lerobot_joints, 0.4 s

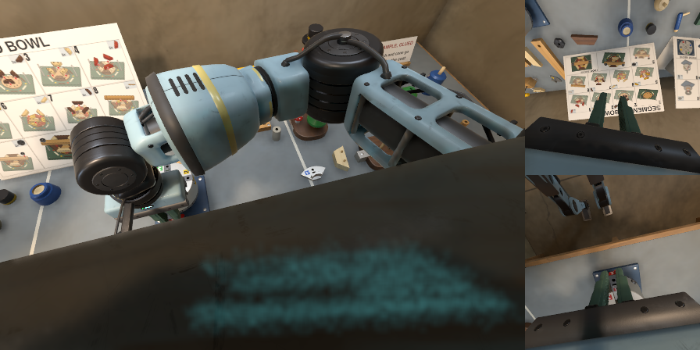R joints 96 -6 -94 97 83 -87 102, 308 118 106, 0 0 -100, -1 100 0, 13. L joints 147 77 -118 122 82 -72 25, 467 380 315, 58 -1 -82, 30 94 19, 21. Torso joints 493. Base. Head -15 60. Camera 110 -17 540, 48 -13 -87, -26 -97 0
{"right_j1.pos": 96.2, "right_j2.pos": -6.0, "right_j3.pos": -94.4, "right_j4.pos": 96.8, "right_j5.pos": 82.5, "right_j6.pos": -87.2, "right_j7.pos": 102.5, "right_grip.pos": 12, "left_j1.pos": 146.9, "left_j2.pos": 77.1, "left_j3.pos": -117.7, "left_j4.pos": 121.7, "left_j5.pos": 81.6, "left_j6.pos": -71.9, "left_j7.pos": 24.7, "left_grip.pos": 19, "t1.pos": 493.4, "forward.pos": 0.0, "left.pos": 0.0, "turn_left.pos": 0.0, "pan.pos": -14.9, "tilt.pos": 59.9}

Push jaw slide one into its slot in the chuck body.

{"right_j1.pos": 96.2, "right_j2.pos": -5.9, "right_j3.pos": -94.3, "right_j4.pos": 95.8, "right_j5.pos": 82.6, "right_j6.pos": -87.2, "right_j7.pos": 101.4, "right_grip.pos": 0, "left_j1.pos": 146.9, "left_j2.pos": 77.0, "left_j3.pos": -117.7, "left_j4.pos": 121.6, "left_j5.pos": 81.7, "left_j6.pos": -71.9, "left_j7.pos": 24.7, "left_grip.pos": 19, "t1.pos": 493.3, "forward.pos": 0.0, "left.pos": 0.1, "turn_left.pos": 0.0, "pan.pos": -14.9, "tilt.pos": 59.9}
